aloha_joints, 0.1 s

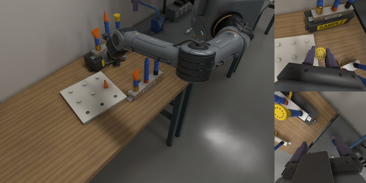R joints -19 137 39 126 -68 40 158, 381 -270 257, 0 0 -100, 0 -100 0, 94. L joints 112 45 -113 106 -43 20 -97, 531 103 151, 15 -56 -82, -97 -24 -1, 34. Torso joints 384. Base. Camera 489 891 804, -7 -67 -74, -99 11 -1
[1.951, 0.792, -1.976, 1.850, -0.746, 0.345, -1.694, 0.37, -0.339, 2.398, 0.682, 2.192, -1.183, 0.705, 2.766, 1.00, 0.384, 0.000, 0.000, 0.000]

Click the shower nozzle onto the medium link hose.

[2.022, 0.787, -1.986, 1.931, -0.771, 0.516, -1.863, 0.26, -0.342, 2.398, 0.681, 2.194, -1.181, 0.701, 2.768, 1.00, 0.385, 0.000, 0.000, 0.000]
